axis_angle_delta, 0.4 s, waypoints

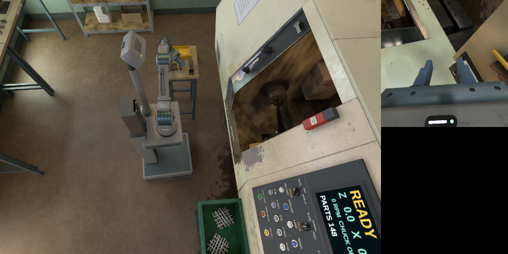R 242 516 107, 60 -61 -52, -32 41 -85, 46. Base. Camera 128 -704 1545, 7 41 -91, 99 -13 1

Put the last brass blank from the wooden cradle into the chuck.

position: -1.3 1.1 -0.9; rotation: 0.61 -0.11 -0.78 36.0
base: 0.0 0.0 0.0
